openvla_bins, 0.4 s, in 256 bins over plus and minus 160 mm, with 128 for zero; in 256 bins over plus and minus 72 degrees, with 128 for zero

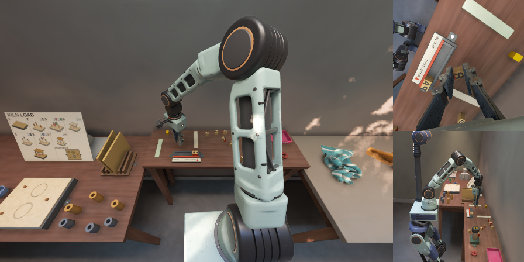R -100 53 734, 0 68 74, -72 -51 47, 21. Base. Camera 659, 0 -68 -73

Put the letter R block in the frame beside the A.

156 147 110 128 166 169 1 128 128 128
